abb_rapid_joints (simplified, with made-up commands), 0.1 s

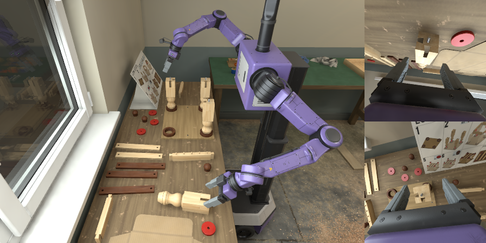R joints 131 55 55 114 67 79 35, 543 -232 305, 43 0 -90, -1 -100 -1, 84. L joints 117 147 53 118 -78 -54 -27, 320 541 97, 69 -10 -72, 15 99 0, 81. Torso joints 824. Base. Camera 411 1128 897, 2 -80 -60, -100 -2 0
T_ROB_R: MoveAbsJ [131.3,55.4,55.3,114.1,67.3,78.6,34.6], v10, fine, tool0;
T_ROB_R: g_MoveTo 84.3;
T_ROB_L: MoveAbsJ [117.1,146.6,53.4,117.7,-78.1,-54.1,-26.6], v10, fine, tool0;
T_ROB_L: g_MoveTo 81.3;
Set_torso [824.4];
Set_base [0.0,0.0,0.0];

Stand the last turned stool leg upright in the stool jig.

T_ROB_R: MoveAbsJ [131.2,55.3,55.3,114.1,67.3,78.5,34.7], v10, fine, tool0;
T_ROB_L: MoveAbsJ [117.0,143.3,48.7,114.9,-80.0,-47.8,-28.4], v200, fine, tool0;
Set_base [0.1,0.0,0.0];
